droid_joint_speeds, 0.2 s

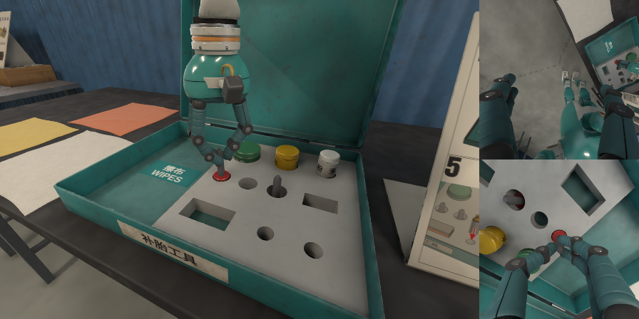R joints 87 58 -84 104 89 -75 -16, 448 -171 77, 1 1 -100, 17 98 1, 2, tips 0 -11 145, 12 7 147, -12 8 147. L joints 131 60 -86 64 -61 115 -53, 474 233 484, 0 0 -100, 0 -100 0, 126, tips 0 75 145, 12 -74 147, -12 -74 147. Torso joints 483. Base. Head -31 32. Camera 185 -47 242, 73 -44 -52, -52 -85 0

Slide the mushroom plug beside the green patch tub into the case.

[-0.03, -0.02, -0.01, -0.01, -0.04, 0.03, 0.01, 1.00, 0.000, 0.000, 0.000, 0.000, 0.000, 0.000, 0.000, 0.000, 0.000, 0.00, 0.00, 0.00, 0.00, 0.00, 0.00, 0.00, 0.00, 0.000, 0.000, 0.000, 0.000, 0.000, 0.000, 0.000, 0.000, 0.000, 0.000, 0.000, 0.000, 0.00, 0.00, 0.00]
